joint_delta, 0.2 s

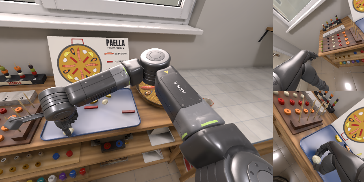R joints 106 23 -103 106 67 -77 91, 489 -28 24, -19 1 -98, 98 -6 -19, 25, tips 15 26 125, 24 67 125, 6 67 126, -10 40 66, -21 39 60. L joints 75 76 -27 112 80 -98 28, 443 401 240, 0 0 -100, -100 0 0, 96, tips 15 12 123, 21 -106 124, 4 -106 125, -13 -107 122, -28 -104 102. Torso joints 189. Base. Head -39 34. Camera 140 -54 480, 56 -52 -65, -62 -78 10

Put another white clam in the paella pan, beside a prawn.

R500500500501500500501484t499500500i500495500m500495500r500500500l501500500 B500500500 E501500
